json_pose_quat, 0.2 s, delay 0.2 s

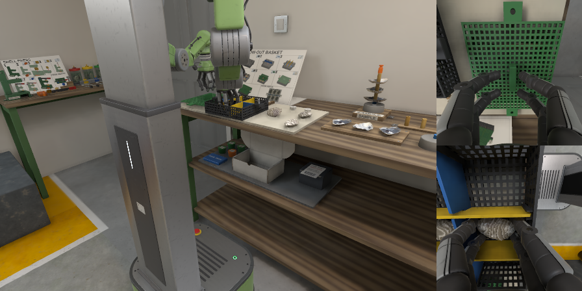R 385 102 840, 0 0 -100, -100 -2 0, 55, tips 19 -62 149, 18 9 156, -18 8 155, -18 -54 149. L 514 363 890, 0 0 -100, 4 100 0, 30, tips 18 23 146, 18 -23 146, -18 -23 146, -18 23 147. Base. Camera -502 -716 1180, 65 65 -40, 69 -72 -6
{"right": {"position": [0.385, 0.102, 0.840], "rotation": [0.001, 0.714, -0.700, 0.001], "gripper": 0.055, "thumb": [0.019, -0.062, 0.149], "index": [0.018, 0.009, 0.156], "middle": [-0.018, 0.008, 0.155], "ring": [-0.018, -0.054, 0.149]}, "left": {"position": [0.514, 0.363, 0.890], "rotation": [0.001, -0.018, -1.000, 0.002], "gripper": 0.030, "thumb": [0.018, 0.023, 0.146], "index": [0.018, -0.023, 0.146], "middle": [-0.018, -0.023, 0.146], "ring": [-0.018, 0.023, 0.147]}, "base": [0.000, 0.000, 0.000]}

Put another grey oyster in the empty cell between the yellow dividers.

{"right": {"position": [0.385, 0.103, 0.849], "rotation": [0.000, 0.714, -0.700, 0.001], "gripper": 0.070, "thumb": [0.017, -0.077, 0.143], "index": [0.018, 0.010, 0.156], "middle": [-0.018, 0.009, 0.155], "ring": [-0.018, -0.061, 0.146]}, "left": {"position": [0.514, 0.363, 0.889]}}
